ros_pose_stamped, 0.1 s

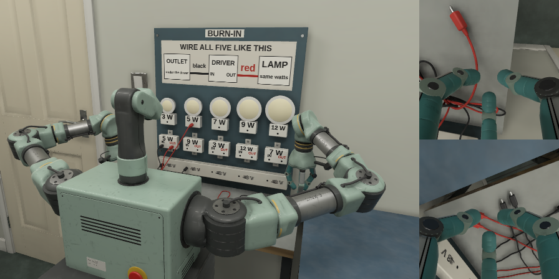R 509 -349 133, 12 -1 -99, -60 80 -8, 24, tips 0 -20 147, 17 10 147, -17 10 147. L 445 338 84, 11 -18 -98, -50 84 -21, 24, tips 0 20 147, 18 -10 147, -17 -10 147. Base. Camera -505 -367 583, 91 32 -28, 34 -94 2
right_pose: {position: {x: 0.5091, y: -0.3494, z: 0.1334}, orientation: {x: -0.317, y: 0.947, z: -0.024, w: 0.053}}
right_gripper: {position: 0.0236}
right_thumb: {thumb_x: 0.0000, thumb_y: -0.0198, thumb_z: 0.1467}
right_index: {index_x: 0.0172, index_y: 0.0099, index_z: 0.1466}
right_middle: {middle_x: -0.0172, middle_y: 0.0099, middle_z: 0.1467}
left_pose: {position: {x: 0.4453, y: 0.3375, z: 0.0836}, orientation: {x: -0.262, y: 0.959, z: -0.100, w: 0.028}}
left_gripper: {position: 0.0242}
left_thumb: {thumb_x: 0.0000, thumb_y: 0.0198, thumb_z: 0.1469}
left_index: {index_x: 0.0176, index_y: -0.0103, index_z: 0.1473}
left_middle: {middle_x: -0.0174, middle_y: -0.0101, middle_z: 0.1468}
base: {forward: 0.0000, left: 0.0000, turn_left: 0.000}

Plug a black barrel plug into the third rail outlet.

right_pose: {position: {x: 0.5086, y: -0.3491, z: 0.1338}, orientation: {x: -0.317, y: 0.947, z: -0.024, w: 0.053}}
right_gripper: {position: 0.0238}
right_thumb: {thumb_x: 0.0000, thumb_y: -0.0200, thumb_z: 0.1468}
right_index: {index_x: 0.0171, index_y: 0.0104, index_z: 0.1470}
right_middle: {middle_x: -0.0170, middle_y: 0.0104, middle_z: 0.1469}
left_pose: {position: {x: 0.4453, y: 0.3247, z: 0.0883}, orientation: {x: -0.250, y: 0.963, z: -0.101, w: 0.026}}
left_gripper: {position: 0.0244}
left_thumb: {thumb_x: 0.0000, thumb_y: 0.0198, thumb_z: 0.1463}
left_index: {index_x: 0.0179, index_y: -0.0110, index_z: 0.1468}
left_middle: {middle_x: -0.0182, middle_y: -0.0109, middle_z: 0.1470}
